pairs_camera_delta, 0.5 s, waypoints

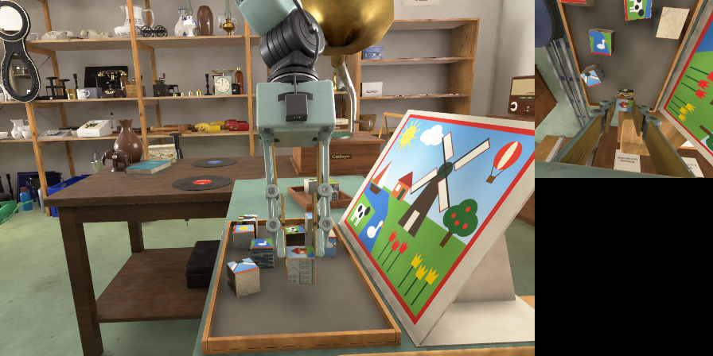R 47 91 500, 1 96 -30, 100 -3 -4, 39. Camera 307, -3 -97 -24

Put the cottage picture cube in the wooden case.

position x=+39 y=-71 z=+171 rotation rx=-2.1 ry=-7.4 rz=-0.3 grip=-38
